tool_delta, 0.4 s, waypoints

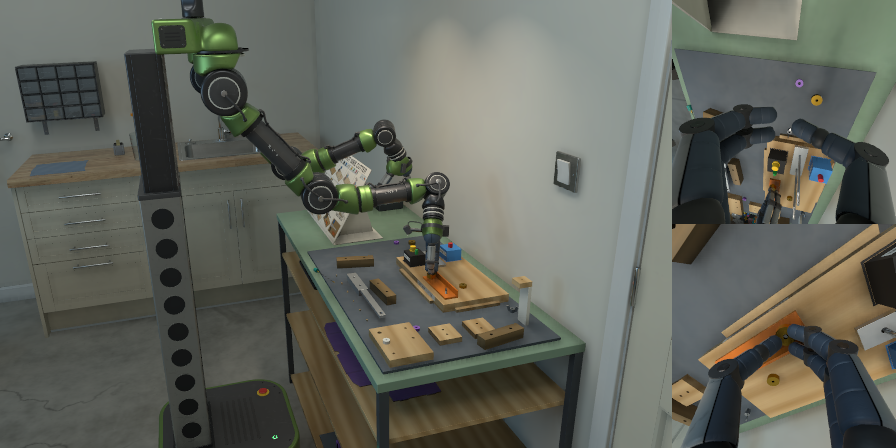R 257 702 1557, -1 100 -1, 21 1 98, 6, tips 0 -11 145, 12 12 148, -12 12 149. L 182 599 1913, -15 99 -4, 95 15 27, 15, tips 0 16 130, 12 -15 131, -12 -16 130. Base. Camera 778, -1 34 94, 100 3 0

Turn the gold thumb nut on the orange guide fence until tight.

R501500498501498400498t500500500i500498499m500498498 L501499500500500500501t500500500i500499500m500500500 B500500500
